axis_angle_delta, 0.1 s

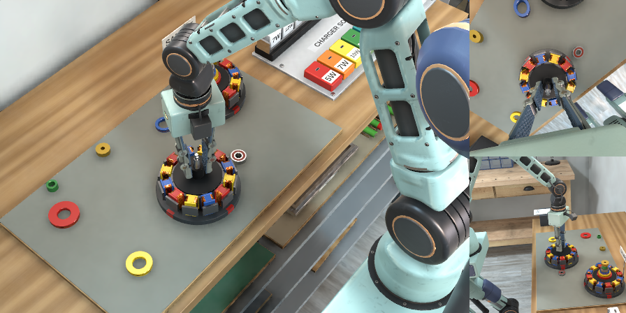R 460 41 93, 1 -1 -100, -50 -87 0, 25. Base. Camera -116 623 1106, 41 -49 -77, -77 -64 0

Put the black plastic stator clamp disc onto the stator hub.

position: 0.0 0.0 0.0; rotation: -0.96 0.28 0.00 0.1; gripper: 3.8
base: 0.0 0.0 0.0
